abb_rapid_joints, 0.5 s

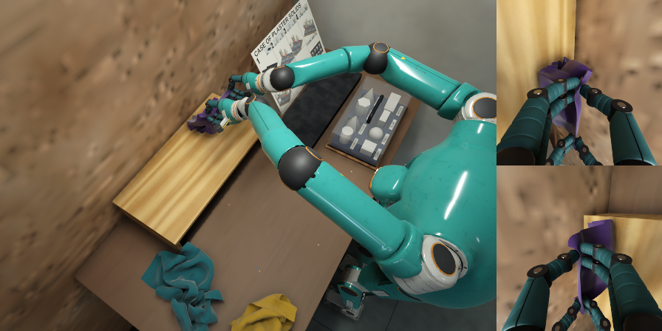R joints 96 36 -73 69 -134 60 65, 739 -69 256, 79 3 -61, -61 -1 -79, 0, tips 0 -8 145, 12 9 147, -12 9 146. L joints 122 29 -123 66 -107 38 86, 741 57 256, 80 1 -61, 61 1 80, 0, tips 0 8 145, 12 -7 146, -12 -7 146. Torso joints 477. Base. Camera 217 570 1121, 31 -41 -86, -84 -55 -4
T_ROB_R: MoveAbsJ [96.0,35.9,-73.3,69.5,-133.6,60.1,64.7], vmax, fine, tool0;
T_ROB_R: g_MoveTo 0.0;
T_ROB_R: Set_thumb [0.0,-7.7,145.3];
T_ROB_R: Set_index [11.5,9.1,146.5];
T_ROB_R: Set_middle [-11.5,8.5,146.0];
T_ROB_L: MoveAbsJ [121.9,28.9,-122.7,66.4,-106.9,37.7,86.1], vmax, fine, tool0;
T_ROB_L: g_MoveTo 0.0;
T_ROB_L: Set_thumb [0.0,8.1,144.6];
T_ROB_L: Set_index [11.5,-7.1,145.6];
T_ROB_L: Set_middle [-11.5,-7.2,146.2];
Set_torso [476.8];
Set_base [0.0,0.0,0.0];

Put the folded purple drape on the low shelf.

T_ROB_R: MoveAbsJ [93.9,37.8,-73.3,75.8,-131.3,64.2,66.6], vmax, fine, tool0;
T_ROB_R: Set_thumb [0.0,16.6,130.8];
T_ROB_R: Set_index [11.5,-10.7,136.9];
T_ROB_R: Set_middle [-11.5,-10.3,136.8];
T_ROB_L: MoveAbsJ [121.9,30.6,-122.3,73.0,-105.7,39.6,87.4], vmax, fine, tool0;
T_ROB_L: Set_thumb [0.0,-15.4,130.9];
T_ROB_L: Set_index [11.5,11.1,136.4];
T_ROB_L: Set_middle [-11.5,11.1,136.8];
Set_base [0.0,0.1,0.0];
